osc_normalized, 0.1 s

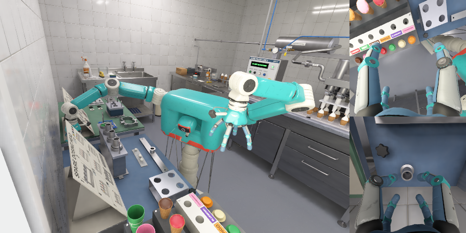R 522 -547 120, 0 1 -100, 94 34 1, 56, tips 0 -34 123, 35 0 123, 0 35 123, -34 0 123. L 391 322 417, 0 0 -100, 0 -100 0, 126, tips 0 73 123, 73 0 123, 0 -73 123, -73 0 123. Base. Camera 988 439 736, -79 -48 -39, -55 83 8

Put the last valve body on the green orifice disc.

[0.001, -0.004, -0.068, 0.000, 0.000, 0.000, 0.11, 0.000, 0.000, 0.000, 0.000, 0.000, 0.000, 0.000, 0.000, 0.000, 0.000, 0.000, 0.000, 0.000, 0.000, 0.000, 0.000, 0.000, 0.000, -1.00, 0.000, 0.000, 0.000, 0.000, 0.000, 0.000, 0.000, 0.000, 0.000, 0.000, 0.000, 0.000, 0.000, 0.000, 0.000]
